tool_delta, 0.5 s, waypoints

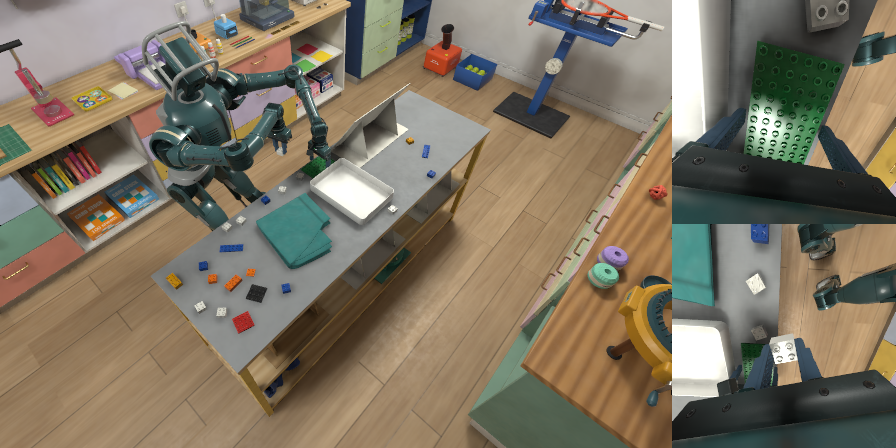R -241 1145 1289, 1 100 1, -90 1 44, 30. L -72 1298 1364, -1 100 0, -73 -1 68, 101. Base. Camera 2114, 1 80 60, 100 -1 0

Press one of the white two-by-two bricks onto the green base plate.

R500500500500500500492 L498510413500500515500 B500500500
